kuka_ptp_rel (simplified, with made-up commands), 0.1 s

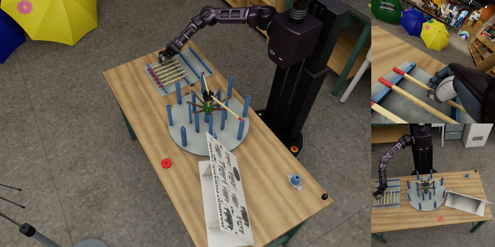R joints 77 58 -121 57 56 -48 128, 508 -562 18, 27 -2 -96, -5 -100 0, 3, tips 13 31 104, 20 46 105, 6 47 105, -8 33 52, -18 34 46. Torso joints 661. Base. Camera 1045 763 1310, -26 -52 -81, -85 52 -6

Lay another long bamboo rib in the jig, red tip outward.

PTP_REL {A1 2.09, A2 1.67, A3 0.28, A4 3.06, A5 -0.89, A6 -1.96, A7 -0.36}
GRIP(0.0)
SET_ring({ring_x -1.0, ring_y 1.0, ring_z -0.7})
